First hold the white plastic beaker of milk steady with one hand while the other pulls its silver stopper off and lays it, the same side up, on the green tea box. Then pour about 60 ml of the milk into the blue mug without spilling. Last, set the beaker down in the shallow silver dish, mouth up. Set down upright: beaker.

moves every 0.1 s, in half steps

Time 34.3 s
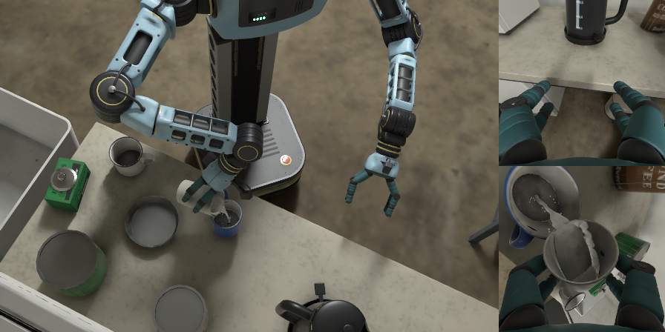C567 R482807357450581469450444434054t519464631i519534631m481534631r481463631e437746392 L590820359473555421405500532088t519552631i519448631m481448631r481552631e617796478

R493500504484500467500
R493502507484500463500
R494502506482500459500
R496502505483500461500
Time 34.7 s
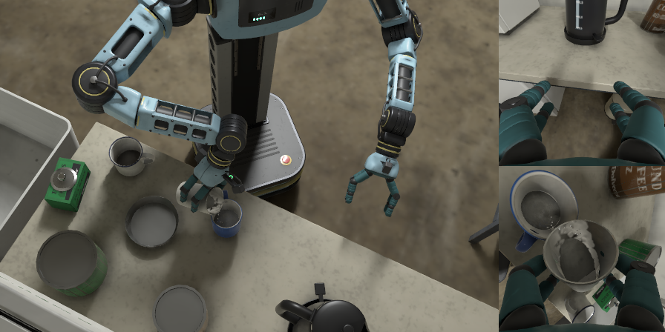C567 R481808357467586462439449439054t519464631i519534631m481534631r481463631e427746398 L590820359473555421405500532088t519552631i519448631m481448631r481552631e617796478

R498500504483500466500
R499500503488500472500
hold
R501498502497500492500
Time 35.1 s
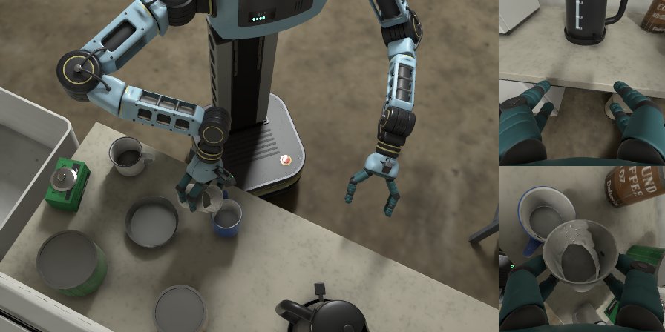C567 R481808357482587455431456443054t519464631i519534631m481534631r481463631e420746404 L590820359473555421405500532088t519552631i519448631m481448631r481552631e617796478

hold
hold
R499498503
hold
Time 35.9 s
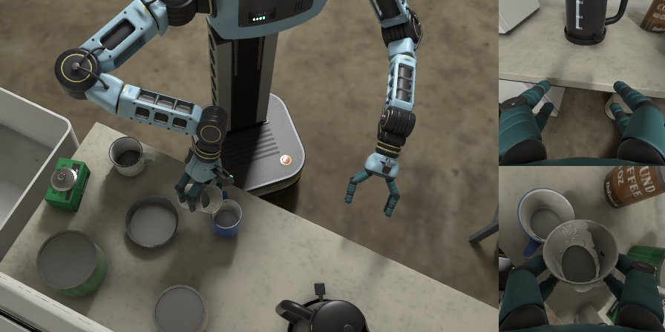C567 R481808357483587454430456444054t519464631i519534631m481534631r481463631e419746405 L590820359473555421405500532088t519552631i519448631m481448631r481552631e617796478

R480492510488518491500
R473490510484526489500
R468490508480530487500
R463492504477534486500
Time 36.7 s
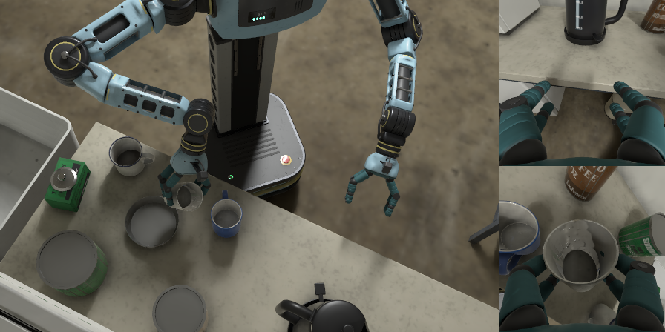C567 R470806357477578442411460481054t519464631i519534631m481534631r481463631e412746413 L590820359473555421405500532088t519552631i519448631m481448631r481552631e617796478

R464502484477536486500
R464504484475536487500
R465504482476536484500
R466504483474536485500
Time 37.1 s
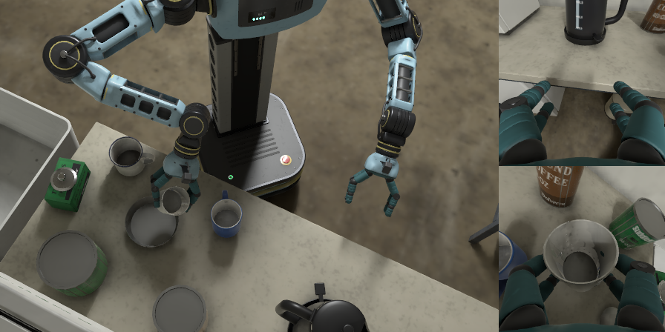C567 R464807353471572437406467505054t519464631i519534631m481534631r481463631e411746414 L590820359473555421405500532088t519552631i519448631m481448631r481552631e617796478

R466504483476536484500
R466504483477536486500
R464504484477536486500
R466506486475534487500
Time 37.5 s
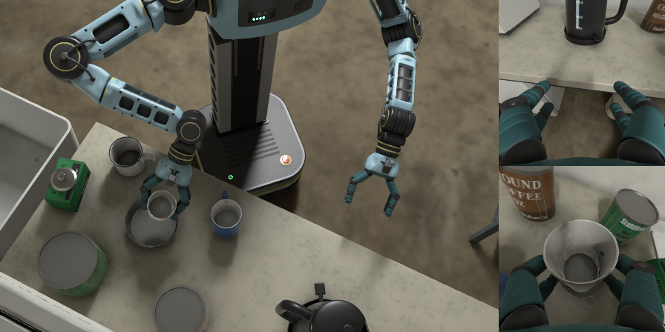C567 R458808350463566434407478529054t519464631i519534631m481534631r481463631e411747415 L590820359473555421405500532088t519552631i519448631m481448631r481552631e617796478

R465510489475534487500
R468516494474534485500
R471522499477534486500
R480532503480532487500
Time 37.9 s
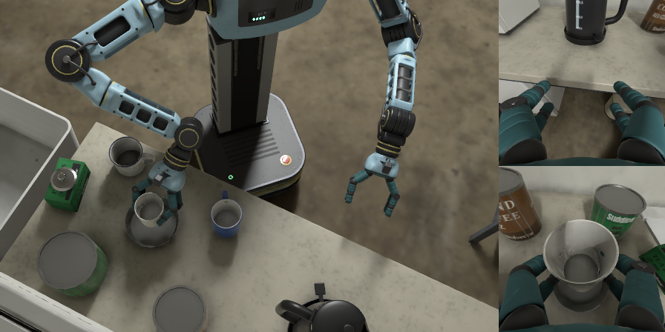C567 R452810348456560433413489548054t519464631i519534631m481534631r481463631e412749414 L590820359473555421405500532088t519552631i519448631m481448631r481552631e617796478

R489538505484526489500e522512475
R496538505489518493500e523504472
R499530503492510495500e520500476
R499518503e514500484
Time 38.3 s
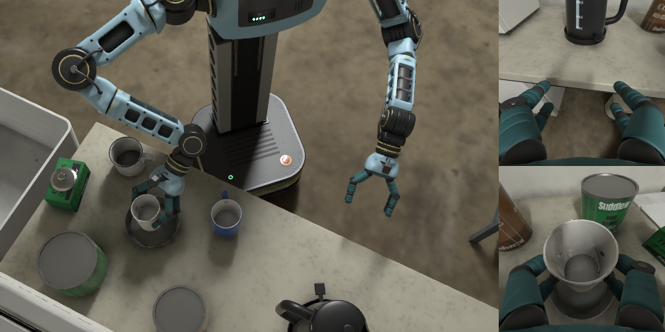C567 R450816348450557435420499560054t519464631i519534631m481534631r481463631e415750410 L590820359474555421405500532088t519552631i519448631m481448631r481552631e617796478

Re508496490
hold
hold
hold
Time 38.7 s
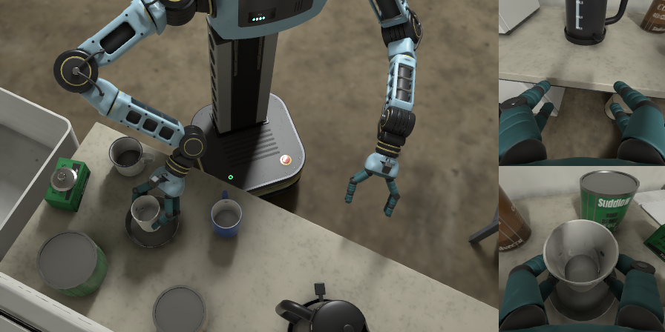C567 R450818348450557435421500561054t519464631i519534631m481534631r481463631e415749409 L590820359474555421405500532088t519552631i519448631m481448631r481552631e617796478

hold
hold
hold
R502498503
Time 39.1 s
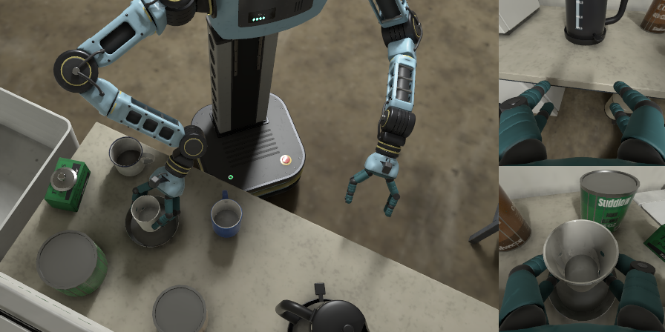C567 R450818348450557435421500561054t519464631i519534631m481534631r481463631e415749409 L590820359473555421405500532088t519552631i519448631m481448631r481552631e617796478

hold
hold
R502506503501502502500
R502518503
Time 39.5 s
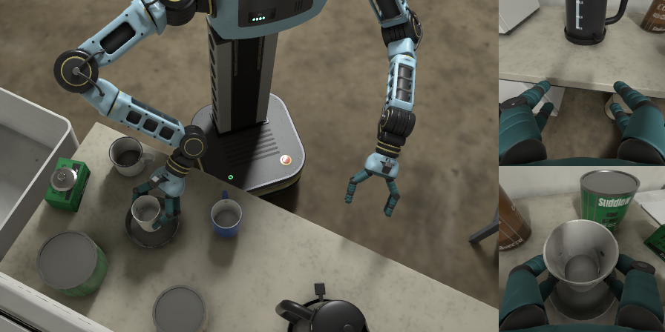C567 R450818348450557435421500561054t519464631i519534631m481534631r481463631e416750409 L590820359473555421405500532088t519552631i519448631m481448631r481552631e617796478

R502534503
R502544503e523506476
R502540503e523502476
R501528502e519500481
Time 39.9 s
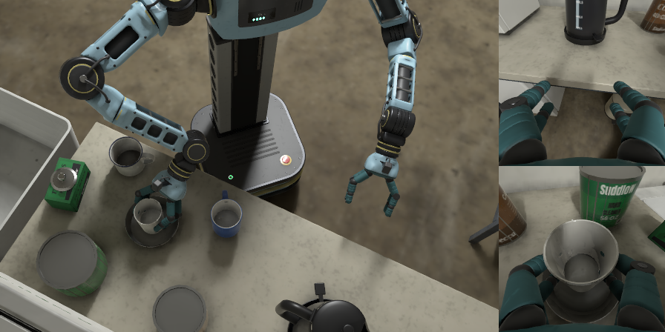C567 R450824349449557436421499562054t519464631i519534631m481534631r481463631e419751406 L590820359474555421405500532088t519552631i519448631m481448631r481552631e617797478

R499514503e511502491
Re507498493
hold
R500500504500500500500
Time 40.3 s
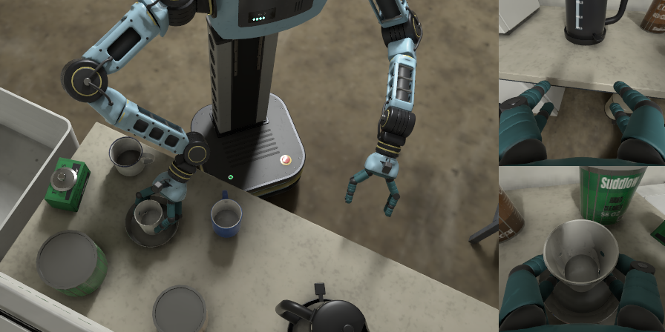C567 R450827349449557435421500562054t519464631i519534631m481534631r481463631e420750404 L590820359473555421405500532088t519552631i519448631m481448631r481552631e617796478

hold
R501500502
Rt500505499i500493499m500493499r500508499
R500502500t499500500i500499500m500499500r500499500
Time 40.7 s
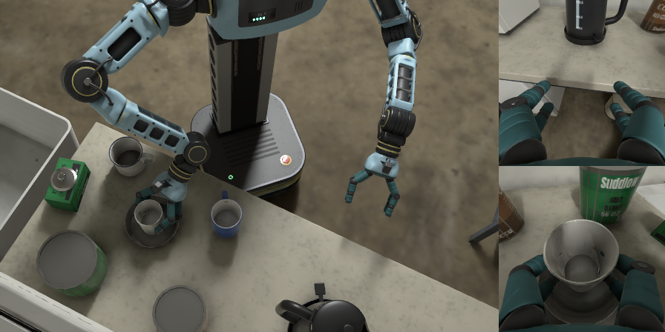C567 R450827349449557435421499562054t519464631i519534631m481534631r481463631e420750404 L590820359473555421405500532088t519552631i519448631m481448631r481552631e617797478

Rt500498500i500502500m500502500r500498500
Rt500496500i500504500m500504500r500496500
R502498503t500498500i500501500m500502500r500499500
R505492509t500497500i500503500m500503500r500497500
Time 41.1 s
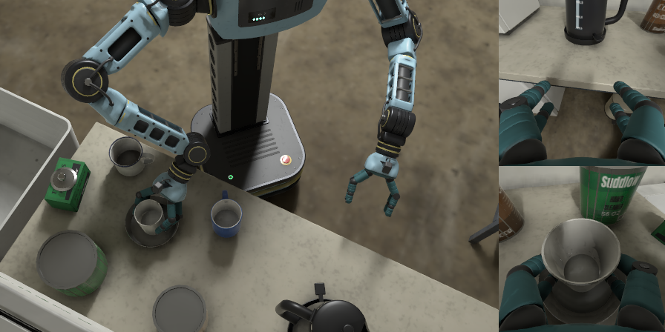C567 R450827348449557436421499562061t519461631i519537631m481538631r481460631e420751404 L590820359473555421405500532088t519552631i519448631m481448631r481552631e617797478

R513478520t500486500i500516500m500515500r500486500
R523462533t500486500i500517500m500516500
R533446546i500514500
R543432554
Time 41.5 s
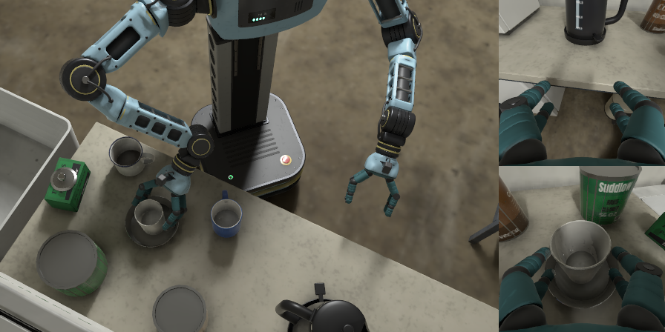C567 R453823352449557435421499562085t518449631i519550632m481550632r481449631e419750405 L590820359473555421405500532088t519552631i519448631m481448631r481552631e617797478

R545426557
R541430555t500499500
R532442544
R523458533
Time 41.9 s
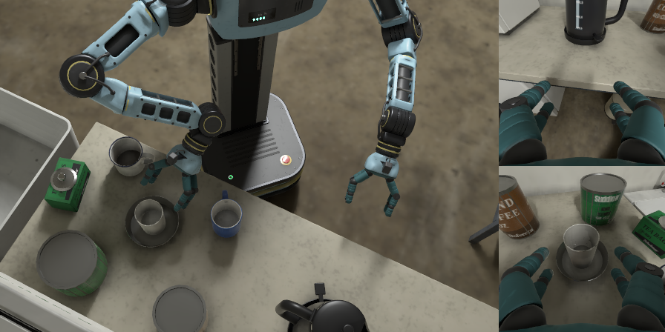C567 R461810362449557435421500561092t518446631i519554631m481554631r481446631e419748405 L590820359473555421405500532088t519552631i519448631m481448631r481552631e617797478

R514474519
hold
hold
hold
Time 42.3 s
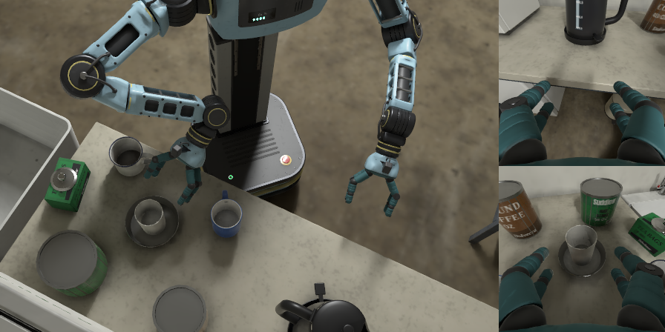C567 R462807364449557435421499562092t518446631i519554631m481554631r481446631e420748404 L590820359473555421405500532088t519552631i519448631m481448631r481552631e617797478

hold
hold
hold
hold
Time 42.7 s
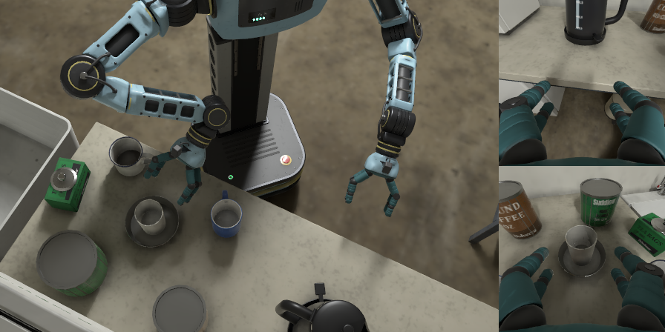C567 R462807364449557435421499562092t518446631i519554631m481554631r481446631e420748404 L590820359473555421405500532088t519552631i519448631m481448631r481552631e617797478

hold
hold
hold
hold
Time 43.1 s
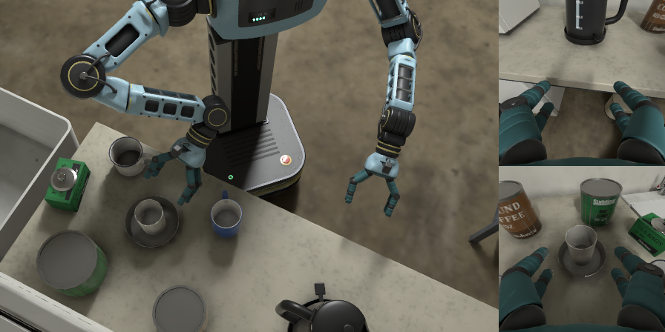C567 R462807364449557435421499562092t518446631i519554631m481554631r481446631e420748404 L590820359473555421405500532088t519552631i519448631m481448631r481552631e617797478

hold
hold
hold
hold
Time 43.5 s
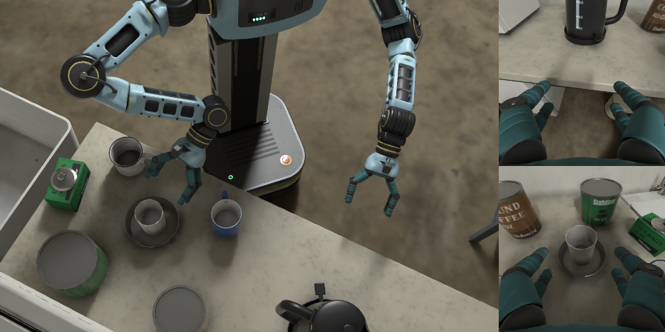C567 R462807364449557435421499562092t518446631i519554631m481554631r481446631e420748404 L590820359473555421405500532088t519552631i519448631m481448631r481552631e617797478

done
